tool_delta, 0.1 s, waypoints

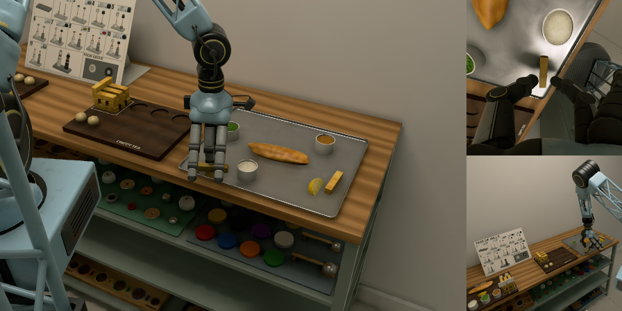R -49 678 930, -1 100 -5, -9 -5 -99, 23, tips 0 -24 176, 30 125 157, 0 22 178, -30 125 157. Camera 1600, 0 60 80, 100 -1 0

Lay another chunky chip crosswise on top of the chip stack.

R500499518500500500501t500500500i500499500m500500500r500500500
